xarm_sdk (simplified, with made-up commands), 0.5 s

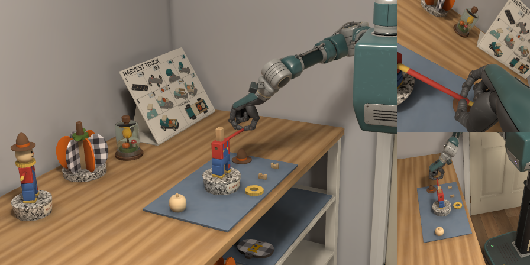R 500 -218 139, 1 7 -100, 97 -22 -1, 0, tips 19 36 106, 21 54 108, 6 46 62, -10 43 56, -22 42 51. Base. Camera -116 1485 816, 39 -85 -35, -92 -40 -5
arm.set_servo_cartesian([500.4, -218.3, 138.6, -179.7, -4.2, 77.1])
arm.set_gripper_position(0)
arm.move_thumb(18.8, 36.3, 106.1)
arm.move_index(21.1, 53.7, 107.7)
arm.move_middle(6.2, 45.8, 62.1)
arm.move_ring(-10.3, 42.8, 56.0)
arm.move_little(-22.0, 41.7, 50.5)
base.move(0.0, 0.0, 0.0)

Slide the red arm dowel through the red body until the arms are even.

arm.set_servo_cartesian([501.5, -216.7, 138.5, -179.7, -4.2, 77.1])
arm.move_thumb(21.8, 50.3, 98.0)
arm.move_index(22.1, 40.8, 97.7)
arm.move_middle(6.2, 44.8, 63.1)
arm.move_ring(-10.4, 42.8, 56.1)
arm.move_little(-21.5, 41.7, 50.5)
